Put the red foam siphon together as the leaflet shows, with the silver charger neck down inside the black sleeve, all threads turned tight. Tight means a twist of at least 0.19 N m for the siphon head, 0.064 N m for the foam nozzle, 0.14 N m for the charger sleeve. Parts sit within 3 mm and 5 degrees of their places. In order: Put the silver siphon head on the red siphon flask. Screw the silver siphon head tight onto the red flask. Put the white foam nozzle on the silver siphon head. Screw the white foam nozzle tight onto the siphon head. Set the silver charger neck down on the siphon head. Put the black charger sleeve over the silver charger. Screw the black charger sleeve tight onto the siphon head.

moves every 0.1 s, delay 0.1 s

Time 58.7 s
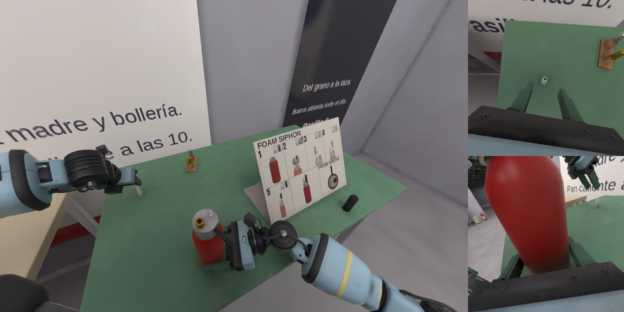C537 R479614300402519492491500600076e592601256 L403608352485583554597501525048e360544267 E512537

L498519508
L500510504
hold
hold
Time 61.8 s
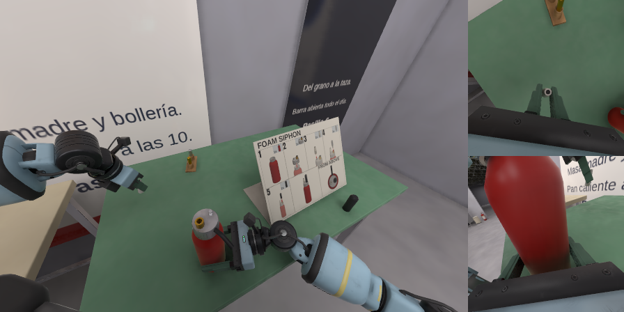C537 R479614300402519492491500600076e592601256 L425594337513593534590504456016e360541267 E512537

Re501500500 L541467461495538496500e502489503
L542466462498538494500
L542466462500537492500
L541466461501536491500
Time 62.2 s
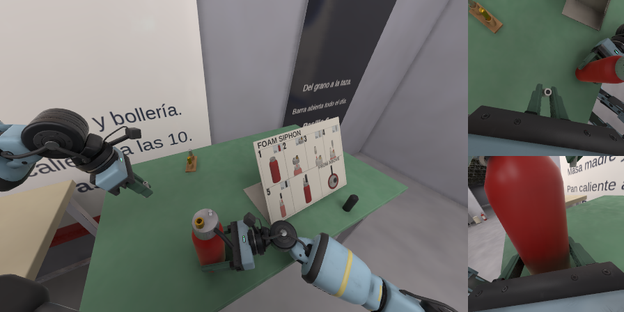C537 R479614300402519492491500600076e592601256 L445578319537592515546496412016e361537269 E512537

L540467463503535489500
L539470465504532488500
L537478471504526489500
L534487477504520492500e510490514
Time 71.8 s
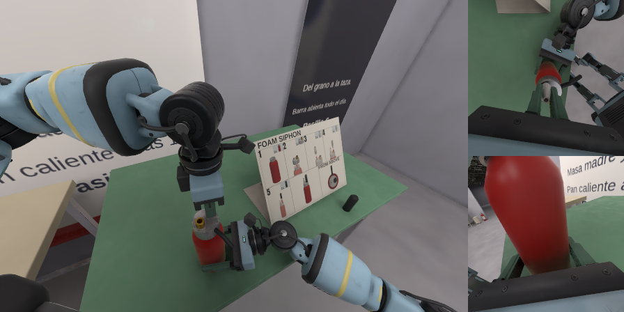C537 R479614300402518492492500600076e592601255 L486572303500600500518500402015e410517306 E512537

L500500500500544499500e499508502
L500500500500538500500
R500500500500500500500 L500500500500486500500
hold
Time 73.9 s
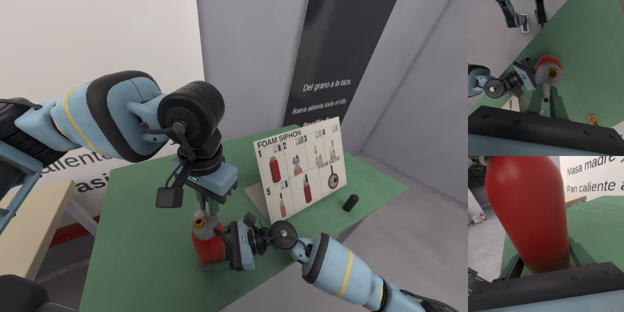C537 R479613299402519492492500600076e593601256 L486572303500600500420500560015e411530310 E512537

L500500500500544500500
L500501500499533500500
L500500499500518500500
L500500499500506500500
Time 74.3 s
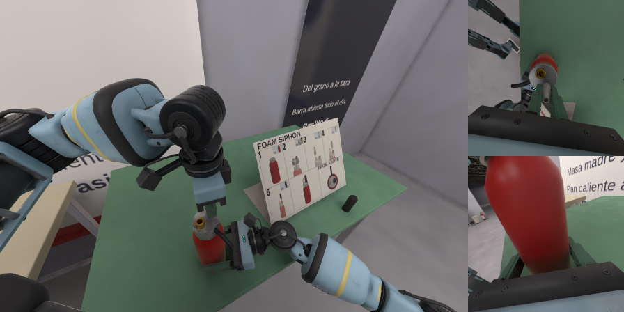C537 R479615300402519492492500600076e592601256 L486573303500600500474500596015e412534311 E512537

hold
hold
L500500500500500500511
hold
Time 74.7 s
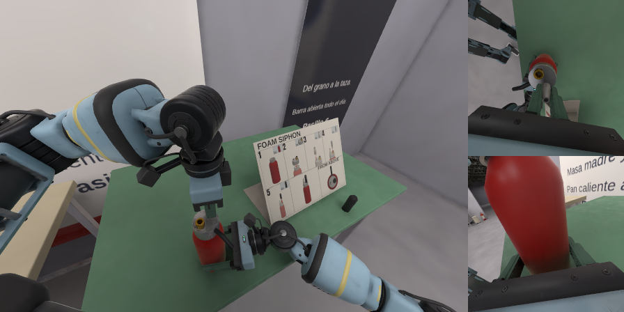C537 R479615300402519492492500600076e592601256 L486573303500600501479499598015e412534311 E512537

hold
hold
L499500500500492500500
L499500500500479500500e498494499
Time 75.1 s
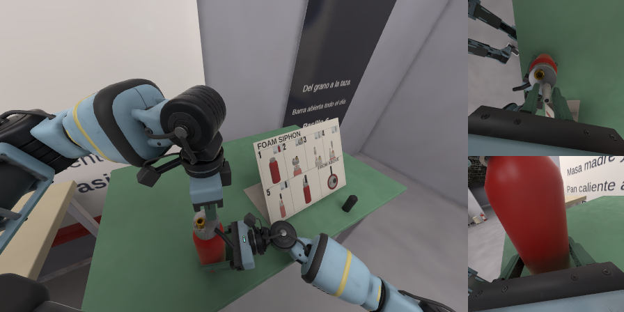C537 R479615300402518492492500600076e592601255 L486573303500600501479499598026e412534311 E512537

L500500499500465500500
L500499499500453500500
L500499500500446499500
L500500501500444499500e496489497
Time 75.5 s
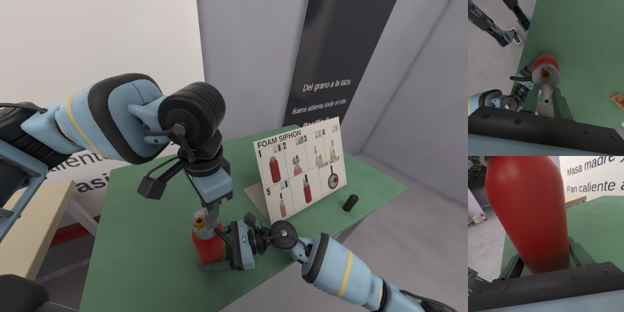C537 R479614300402518492492500600076e592601255 L486572302499600501436499576026e411531310 E512537

L500500500500444500500
L500500500500444500500
L500501499499445500500
L500500500500445499500e497491497
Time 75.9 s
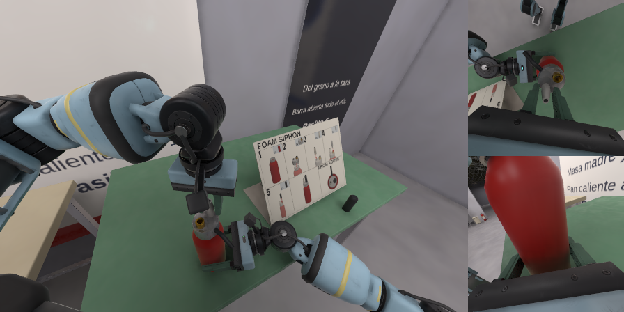C537 R479614300402518492492500600076e592601255 L486573303499600500400499492026e411527309 E512537

L500499500500444499500
L500499499500444500500
L500499500500444500500e501489497
L500500500500444500500
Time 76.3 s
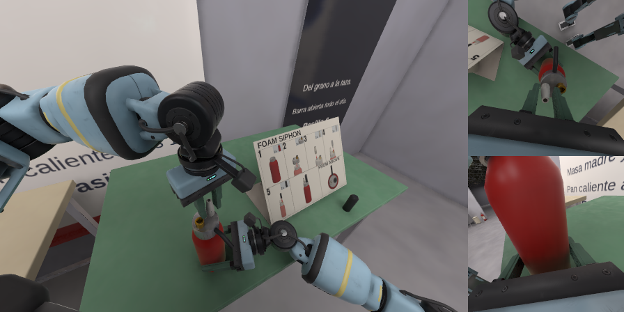C537 R479614300402518492492500600076e592601255 L486572302500600500439500421026e410522308 E512537

L500500500500444500500e498488496
L500500500500444500500
L500500500501444500500
L500500500501445500500e499488496
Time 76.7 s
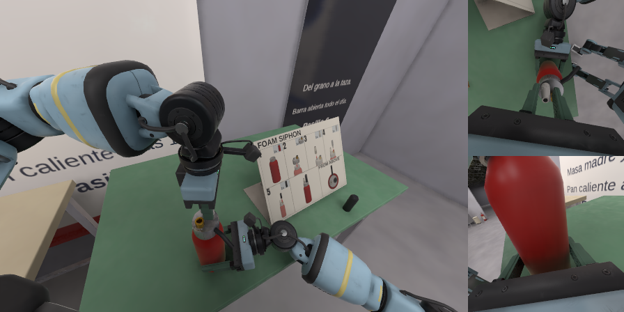C537 R479613300402518492492500600076e592601255 L486572303500600500519500402026e410517306 E512537

L500500500500445499500
L500499500500444499500
L500500500500444500500e501487495
L500500499500444500500
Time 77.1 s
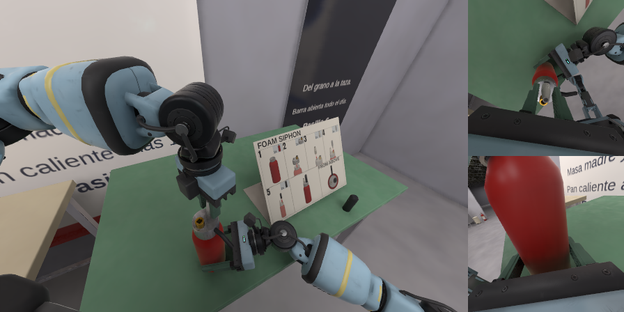C537 R479614300402518492492500600076e592601255 L486572303500600500580500439026e409514305 E512537

L500500500500453500500
L500500500500469500500
L500500500500483500483
hold
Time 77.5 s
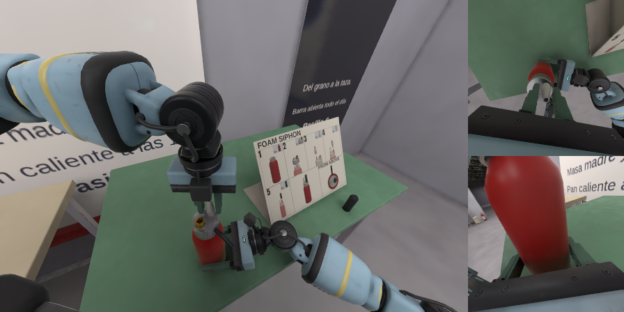C537 R479614300402518492492500600076e592601255 L486572303500600500600500502026e410510303 E512537

hold
hold
L500499500500507500500
L500500500500519500500
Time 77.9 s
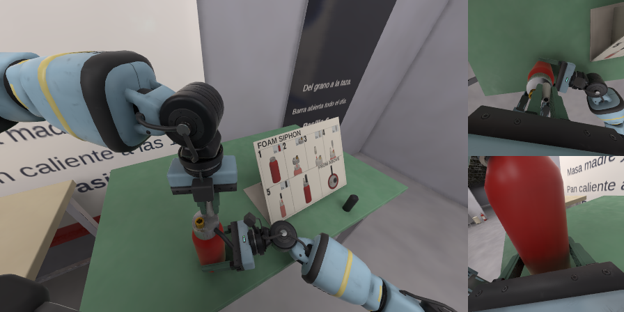C537 R479614300402518492492500600076e592601255 L486572303500600500600500508016e410510303 E512537

L500500500500524500500e500502501
L500499500500522500500
L500500500500520500500
L500500500500519500500
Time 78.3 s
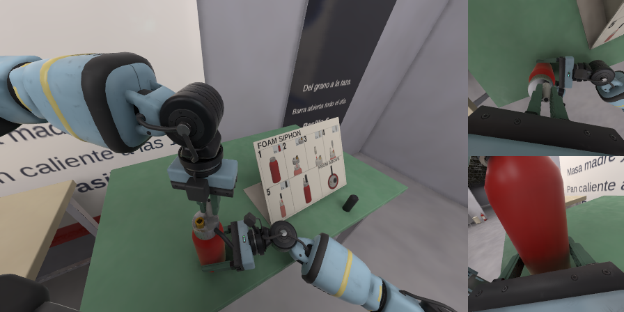C537 R479614300402518492492500600076e592601255 L486572303500600500597500475016e410512304 E512537

L500499500500518500500
L500499500500518500500
L500500500500518500500
L500499500500518500500
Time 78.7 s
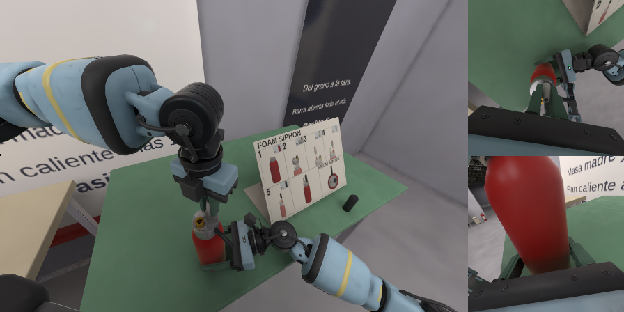C537 R479614300402518492492500600076e592601255 L486572303500600500588500452016e410513304 E512537

L500499500500518500500
L500500500500518500500
L501499500500518500500
L501499500500518500500e502499500
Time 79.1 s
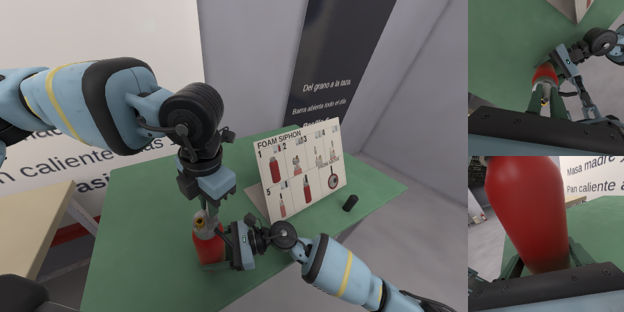C537 R479614300402518492492500600076e592601255 L486572303500600500569500427016e410516305 E512537

L500500500500526500500
L500500499500540500500
L500500500500551500500
L500500500500555500500e502509503
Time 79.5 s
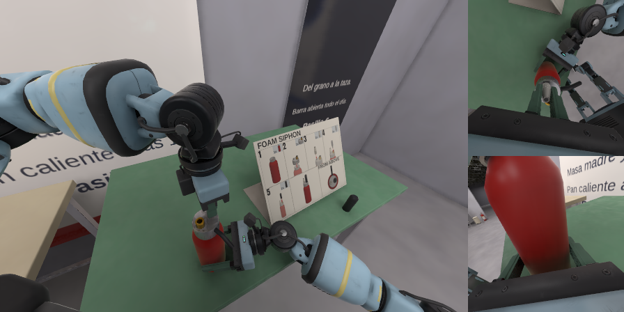C537 R479614300402518492492500600076e592601255 L486573303500600500526500404016e410519307 E512537

L500500500500555500500
L500500499500554500500
L500500500500554500500
L500500500500555500500e500508502
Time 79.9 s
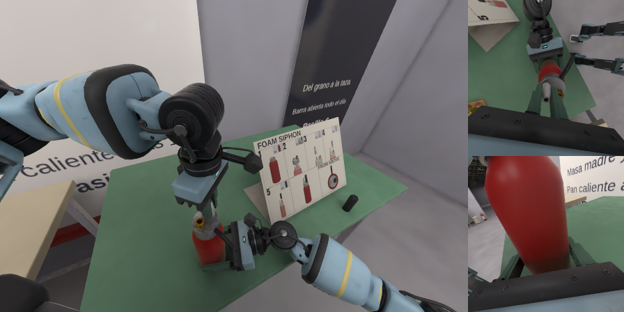C537 R479614300402518492492499600076e592601255 L486573303500600501447500415016e410523308 E512537

L500500500500555501500
L500500499500555501500
L500500499500555500500e501508502
L500500500500555500500
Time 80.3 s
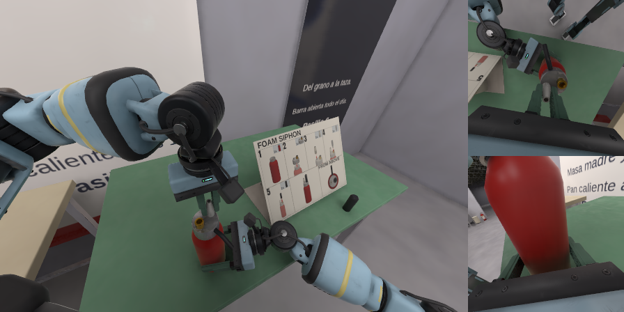C537 R479613300402518492492499600076e592601255 L486572303500600501402500481016e410527309 E512537

L500500500500555501500
L500500500500555501500e501507502
L500500500500555500500
L500500499500555500500
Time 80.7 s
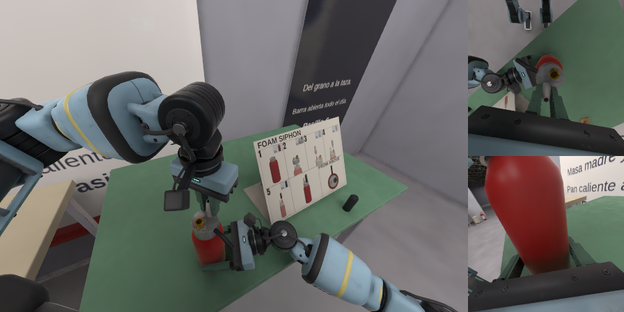C537 R479614300402518492492500600076e592601256 L486572303500600500420500560016e411531310 E512537

L500500499500549501500
L500500500500539501500e502503501
L500500500500526500500
L499500500500512500500
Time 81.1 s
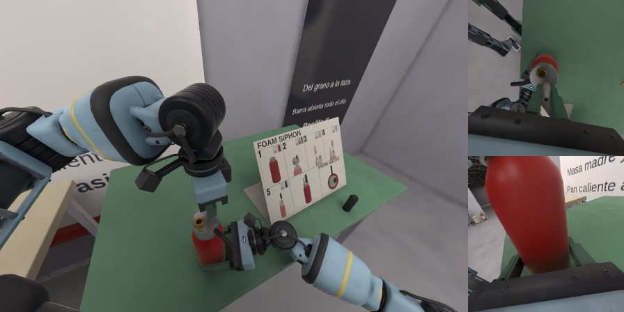C537 R479614300402518492492500600076e592601255 L486573303500600500469500595016e412533310 E512537

hold
hold
L500500500500499500510
hold
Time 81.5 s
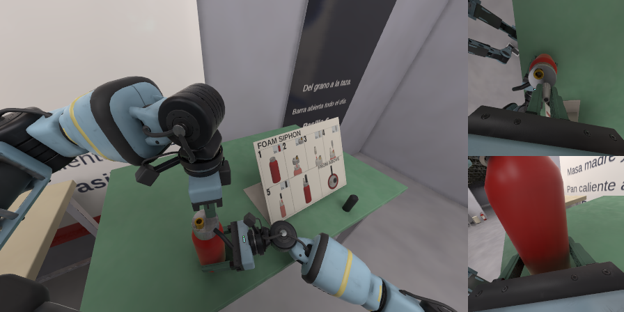C537 R479614300402519492492500600076e592601256 L486573303500600500479500598016e411533310 E512537

hold
hold
L500500500500498500500
L500500500500486500500
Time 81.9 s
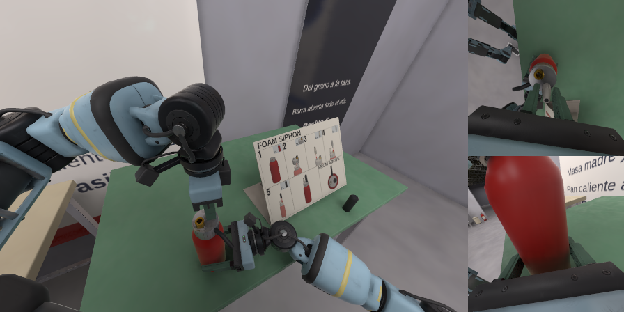C537 R479614300402518492492500600076e592601255 L486573303500600500478500598026e411533310 E512537

L500500500500472500500
L500499500500459500500
L500499500500449500500e499489498
L500500500500445500500
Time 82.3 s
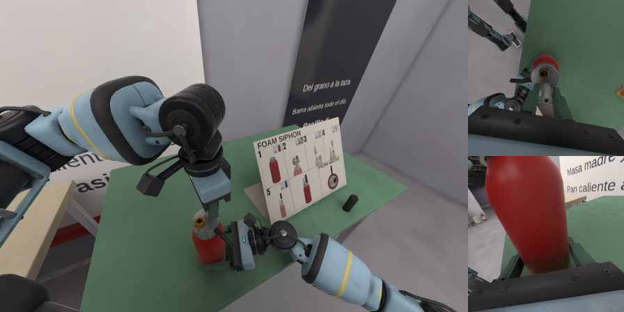C537 R479614300402518492492500600076e592601255 L486572303500600500436500576026e411531310 E512537

L500500499500444500500
L500499499500444499500
L500500500500444499500e496491497
L500500500500444500500
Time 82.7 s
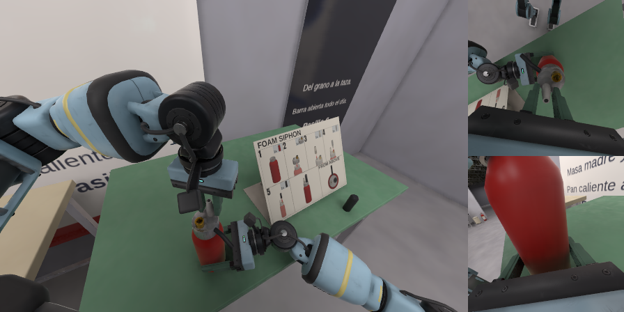C537 R479613300402518492492500600076e592601255 L486572302500600500400500503026e410527309 E512537

L500500500500444500500e499489497
L500500500500445500500
L500499500500445499500
L500500500500444499500e499488496
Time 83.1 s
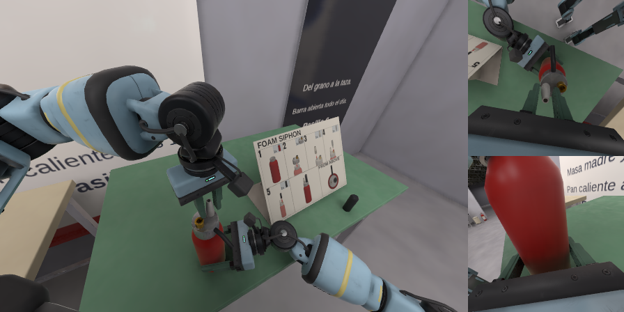C537 R479613300402518492492500600076e592601255 L486572303500600500424500435026e410523308 E512537

L500500500500444500500
L500500500500444500500
L500500500500444500500
L500499500500444500500e499488496
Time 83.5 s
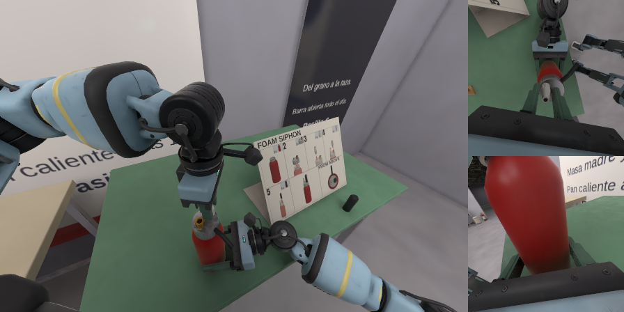C537 R479614300402518492492500600076e592601255 L486572303500600500508500400026e410519306 E512537

L500499499500444500500
L500500499500444500500
L500500500500445500500e500487495
L500500500501445500500
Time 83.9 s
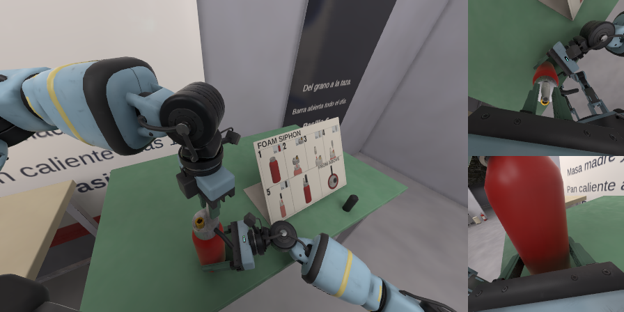C537 R479614300402518492492500600076e592601255 L486572303500600500573500432026e410515305 E512537

L500500500501447500500
L500500500500460500500
L500499500500476499484
L500500500500489499500
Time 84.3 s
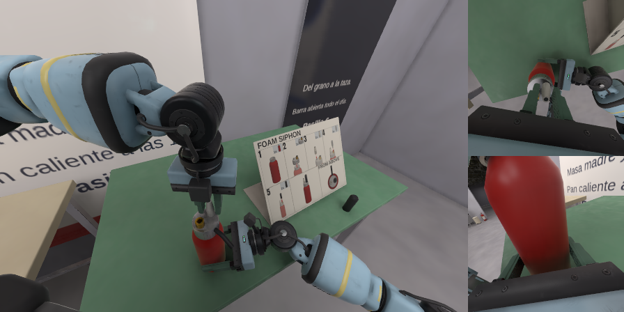C537 R479614300402518492492500600076e592601255 L486572303499600500600501499026e410510303 E512537

hold
hold
hold
hold
L500500500500502500500
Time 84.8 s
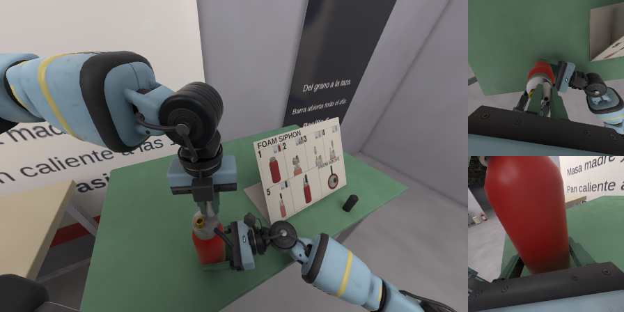C537 R479614300402518492492500600076e592601256 L486572303500600500600500508016e410510303 E512537

L500500500500513501500
L500500500500526501500
L500500500500539500500e500505502
L500500500500549500500
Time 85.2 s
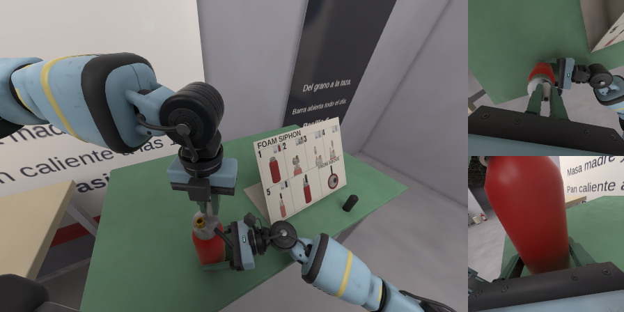C537 R479614300402518492492500600076e592601255 L486572303500600500598500481016e410511304 E512537

L500500500500554500500
L500500500500555500500
L500500500500555500500e501511504
L500500500500555500500
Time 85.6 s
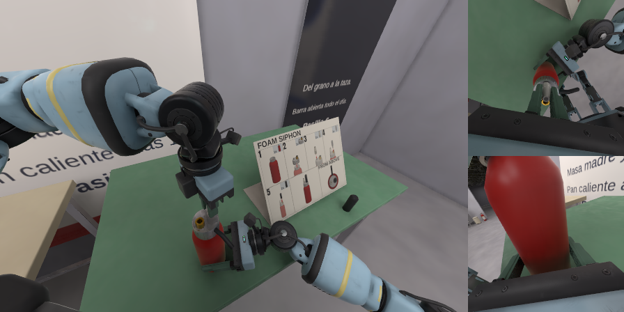C537 R479614300402518492492500600076e592601255 L486572303500600500555500416016e409516306 E512537

L500500500500555500500e501509503
L500500500500555500500
L501500500500555500500
L501500500500555500500e500509503
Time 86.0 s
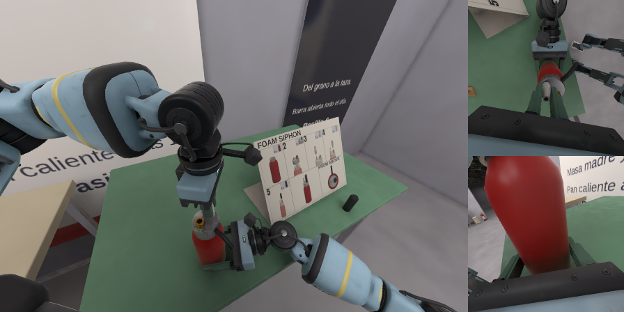C537 R479614300402518492492500600076e592601255 L486572303500600500465500406016e410522307 E512537

L500500499500555500500
L500500499500554500500
L500501500500555500500e502507502
L500501500500555500500
